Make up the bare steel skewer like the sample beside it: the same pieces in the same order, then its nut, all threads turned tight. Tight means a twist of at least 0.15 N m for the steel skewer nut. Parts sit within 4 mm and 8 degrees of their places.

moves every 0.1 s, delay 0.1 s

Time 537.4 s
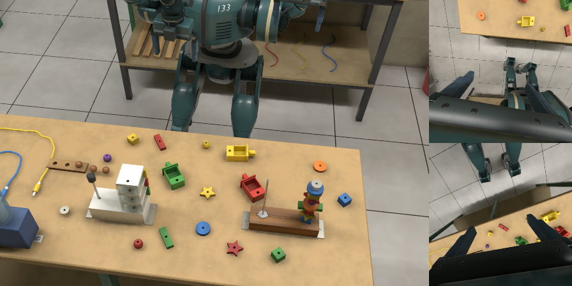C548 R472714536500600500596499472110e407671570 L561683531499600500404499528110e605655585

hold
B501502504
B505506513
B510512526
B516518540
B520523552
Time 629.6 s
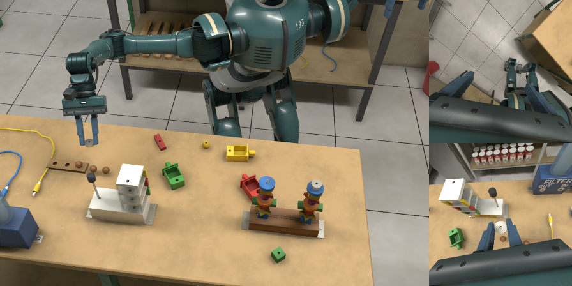C548 R417730462506576436400500490025e419723563 L642683549499600499407499464110e645655619

R552475497500502500500e497490481
R552479492501502499500e497490470
R552480488500502499500
R553482486500503499500
R552482485500503500500
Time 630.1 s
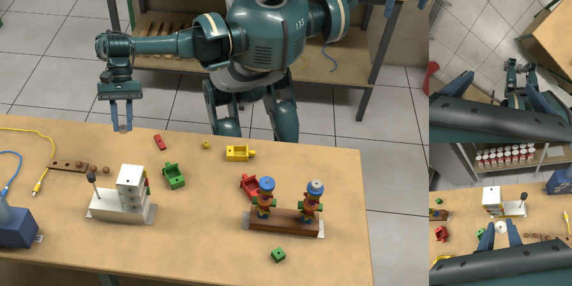C548 R446716460503577436400500495025e418716547 L642683549500600500407499464110e645655619

R552482485500503500500
R552482485
R552482486500503499500
R552482486500503499500
R553483485500503500500
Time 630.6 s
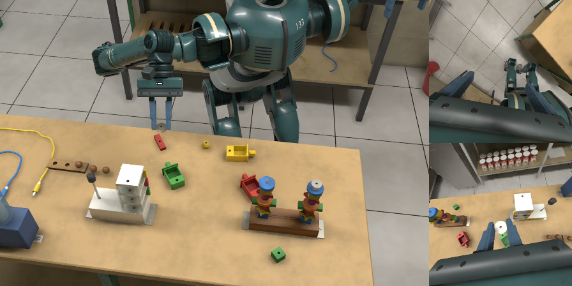C548 R472706453500577436400500501025e426710517 L642683549500600499407499464110e645655619

R553486485500503500500
R553489485500503500500e539484452
R554494485500503500500e538479462
R554499485499503500500e535474472
R553507485499502500500e533476478
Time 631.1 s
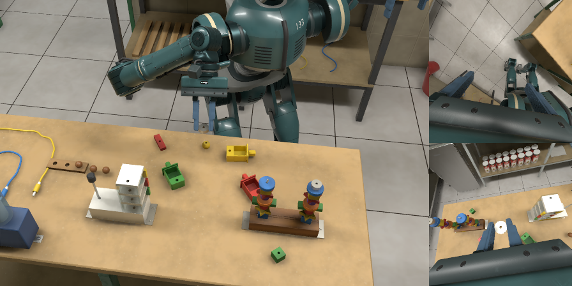C548 R500701445496577437400500507025e445700494 L642683549500600499407499464110e645655619

R551514485499502500500e533484479
R547523485500502500500e534494479
R545529485500503500500
R541531485500503500500
R537528485
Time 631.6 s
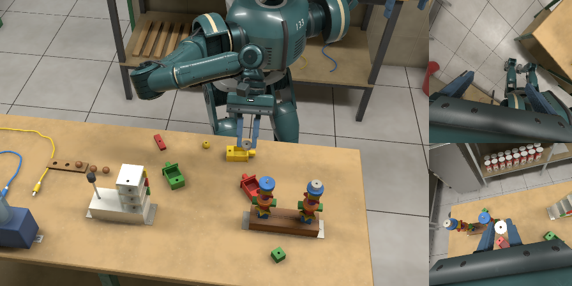C548 R525711436492577436401500512025e463697483 L642683549499600499407499464110e645655619

R527521485500501500500
R517513487499501499500
R507506492
R502502497500500500500
hold
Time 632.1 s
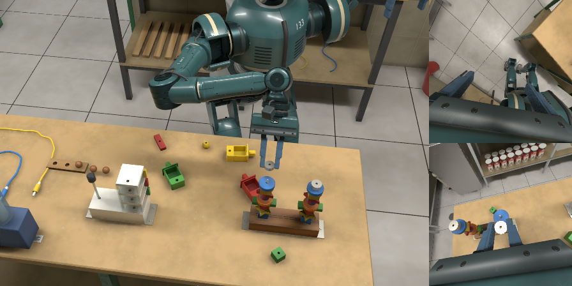C548 R535719430491577436401500514025e471699480 L642683549499600499407499464110e645655619

hold
R498499494
R497499487
R497500483
R498501485
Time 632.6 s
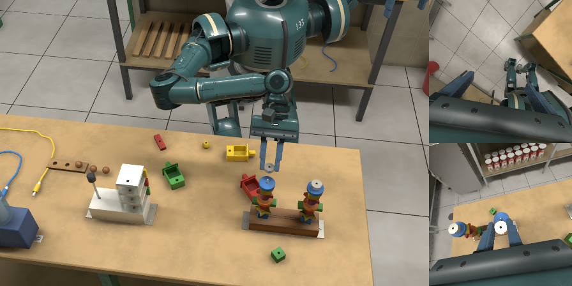C548 R535719427491577437401500514025e471699480 L642683549499600499407499464110e645655619

R498502489
R499502494
R500502498
hold
R500501500
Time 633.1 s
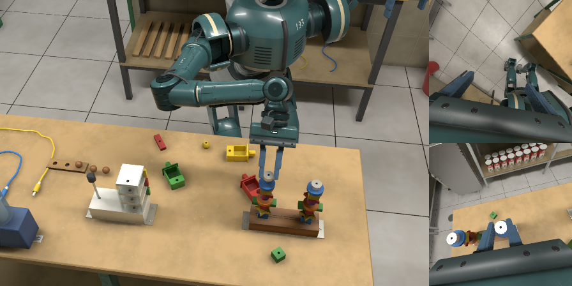C548 R534720423491577437401500514025e471700479 L642683549499600499407499464110e645655619

hold
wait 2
R500501500
R499502500
R499504500
R500504500
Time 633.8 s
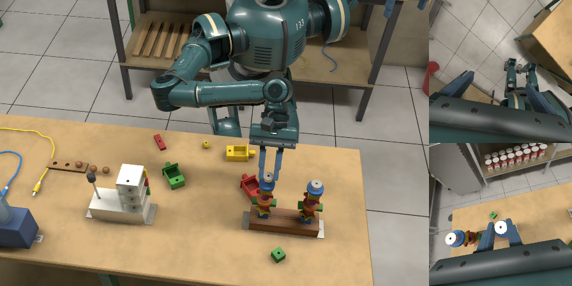C548 R534721423491577437401500514025e471700479 L642683549499600499407499464110e645655619

R500504500
R500503500
R500503500
R500503500
hold
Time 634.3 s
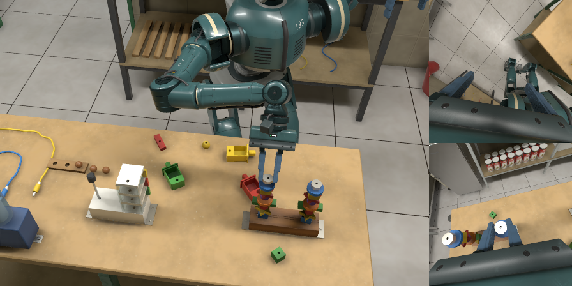C548 R534723423491577437401500514025e471701479 L642683549499600499407499464110e645655619

hold
hold
hold
R500501500500500500517
hold
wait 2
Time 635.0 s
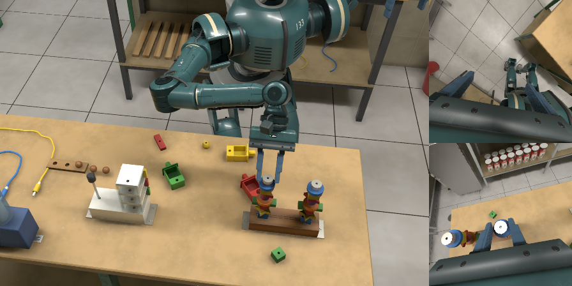C548 R534723423491577437401500514042e471701479 L642683549499600499407499464110e645655619

R500500500504500500500
R500500501511501499500
R501501502517501497500
R501501502519500497500
R500501502519500497500
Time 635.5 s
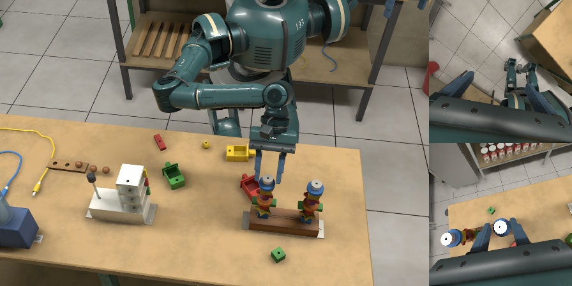C548 R534723423493587451401500515042e474700478 L642683549499600499407499464110e645655619

R500501502519500497500
R500501502519500498500e516492498
R501501502520500498500
R501501502519500497500e518489499
R500502502519500497500e519488500
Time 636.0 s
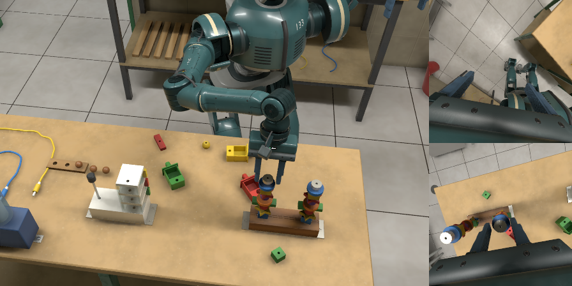C548 R534724424497599484401500514042e483697477 L642683549499600499407499464110e645655619

R499500501514500498500
R500500501507500499500
hold
hold
hold
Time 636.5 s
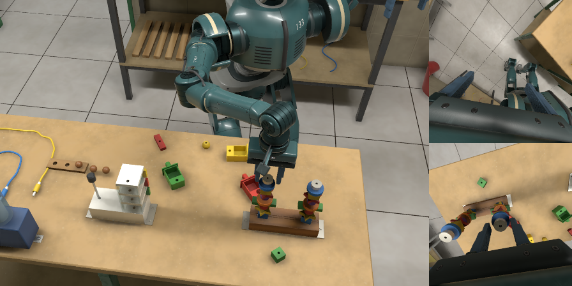C548 R534724425500600500401500514042e488695477 L642683549499600499407499464110e645655619

R500500499500492500494e500495501
R500500499500482500500
R500500500500468500500e500494501
R500501500500457500500
R500500500500450500500
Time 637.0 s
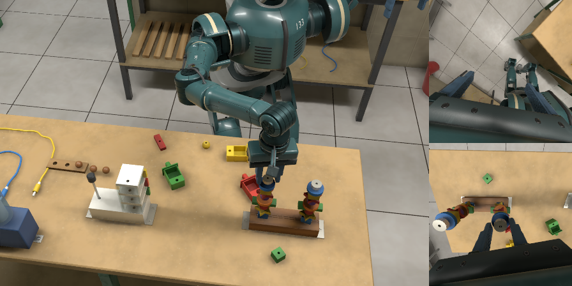C548 R534724425500600500404500473036e487693478 L642683549499600499407499464110e645655619

R500500500501449500500
R500500500501448500500
R500500500500448499500
R500500500500448499500
R500500500500449500500
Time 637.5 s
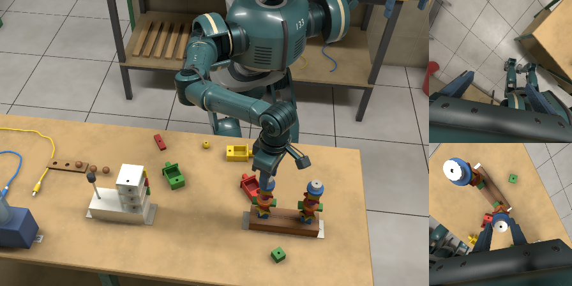C548 R534724425500600500463500407036e487694477 L642683549499600499407499464110e645655619

R501500500501448500500
R500500500501449500500
R500500500500449500500
R500500500500449500500
R500500500501448500500
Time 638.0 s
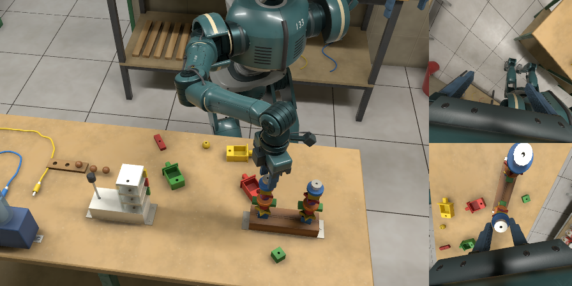C548 R534724425500600499551500414036e487694477 L642683549499600499407499464110e645655619

R500501500501448500500
R500501500500448499500
R500500500500450499500
R500499500500461500500
R500499500500475500464e500495501
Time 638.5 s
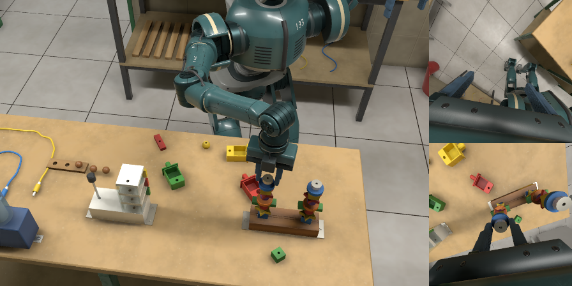C548 R534724425500600500599500483036e487695477 L642683549499600499407499464110e645655619

R500500500500495500500
R500500500500513500500
R500501500500533500500
R500501500500548500500
R500501500500556500500
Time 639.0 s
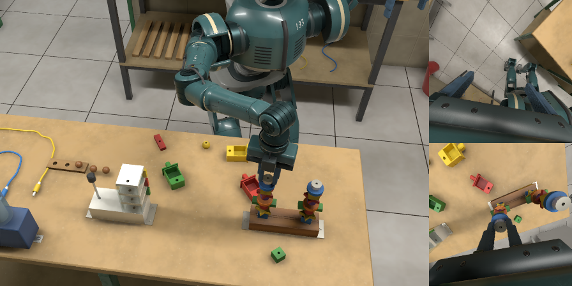C548 R534724425500600500592499461025e487693477 L642683549499600499407499464110e645655619

R500501500500556501500
R499501500500557501500
R499501500500557501500
R499501500500557500500
R500502500500557500500
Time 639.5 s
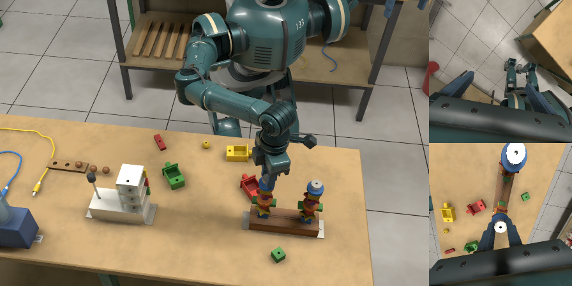C548 R534724425500600500507500400025e487693478 L642683549499600499407499464110e645655619

R500502500500557501500
R500502500500557501500e500496501
R500502500500557501500
R499502500500557500500
R499502500500557501500
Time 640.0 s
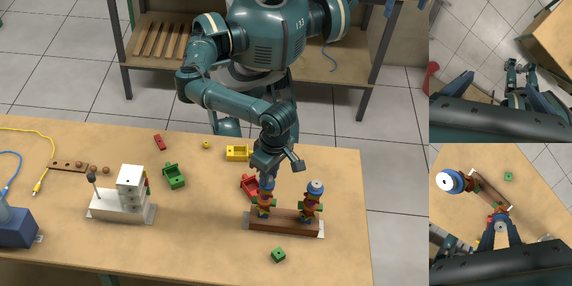C548 R534724425500600500419500442025e487692478 L642683549499600499407499464110e645655619

R499502500500556501500
R500502500500557501500
R500502499499557501500
R499502499500556501500
R499501500500557501500
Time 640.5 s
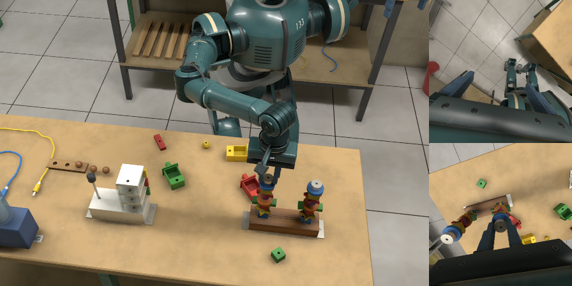C548 R534724425500600500407500537025e487691478 L642683549499600499407499464110e645655619

R499501500500557501500
R500501500500557501500
R500501500500556501500
R500501500500556501500
R500501500500556500500e500495502
